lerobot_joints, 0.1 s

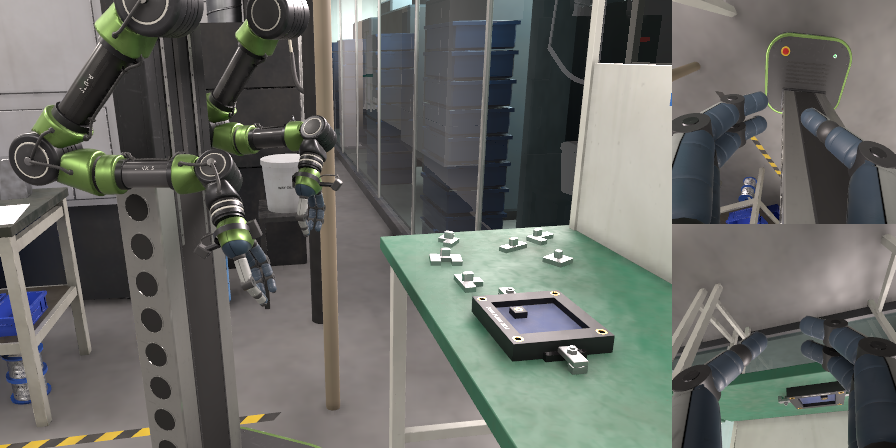R joints -14 -50 141 -41 -71 -80, 258 -243 126, 35 12 -93, -32 95 0, 28, tips 0 -23 146, 12 22 146, -12 22 146. L joints -3 -46 142 40 -93 96, 179 144 127, 0 0 -100, 0 -100 0, 28, tips 0 23 145, 12 -22 147, -12 -22 147. Torso joints 755. Base. Camera 746 -1077 549, -36 89 -29, 93 37 -2
{"right_j1.pos": -13.8, "right_j2.pos": -50.2, "right_j3.pos": 140.7, "right_j4.pos": -40.7, "right_j5.pos": -70.6, "right_j6.pos": -79.8, "right_grip.pos": 22, "right_thumb_x.pos": 0.0, "right_thumb_y.pos": -23.3, "right_thumb_z.pos": 145.7, "right_index_x.pos": 11.5, "right_index_y.pos": 21.8, "right_index_z.pos": 146.2, "right_middle_x.pos": -11.5, "right_middle_y.pos": 21.8, "right_middle_z.pos": 146.2, "left_j1.pos": -2.9, "left_j2.pos": -46.3, "left_j3.pos": 142.5, "left_j4.pos": 40.0, "left_j5.pos": -92.9, "left_j6.pos": 96.3, "left_grip.pos": 22, "left_thumb_x.pos": 0.0, "left_thumb_y.pos": 23.4, "left_thumb_z.pos": 145.1, "left_index_x.pos": 11.5, "left_index_y.pos": -21.9, "left_index_z.pos": 146.6, "left_middle_x.pos": -11.5, "left_middle_y.pos": -21.9, "left_middle_z.pos": 146.6, "t1.pos": 755.5, "forward.pos": 0.0, "left.pos": 0.0, "turn_left.pos": 0.0}

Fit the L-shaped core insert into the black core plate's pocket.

{"right_j1.pos": -13.9, "right_j2.pos": -50.3, "right_j3.pos": 140.8, "right_j4.pos": -40.8, "right_j5.pos": -70.6, "right_j6.pos": -79.6, "right_grip.pos": 23, "right_thumb_x.pos": 0.0, "right_thumb_y.pos": -23.6, "right_thumb_z.pos": 145.7, "right_index_x.pos": 11.5, "right_index_y.pos": 22.2, "right_index_z.pos": 146.3, "right_middle_x.pos": -11.5, "right_middle_y.pos": 22.2, "right_middle_z.pos": 146.3, "left_j1.pos": -3.0, "left_j2.pos": -46.4, "left_j3.pos": 142.5, "left_j4.pos": 40.0, "left_j5.pos": -92.8, "left_j6.pos": 96.3, "left_grip.pos": 23, "left_thumb_x.pos": 0.0, "left_thumb_y.pos": 23.7, "left_thumb_z.pos": 145.2, "left_index_x.pos": 11.5, "left_index_y.pos": -22.2, "left_index_z.pos": 146.1, "left_middle_x.pos": -11.5, "left_middle_y.pos": -22.2, "left_middle_z.pos": 146.1, "t1.pos": 755.5, "forward.pos": 43.8, "left.pos": -18.2, "turn_left.pos": 2.5}
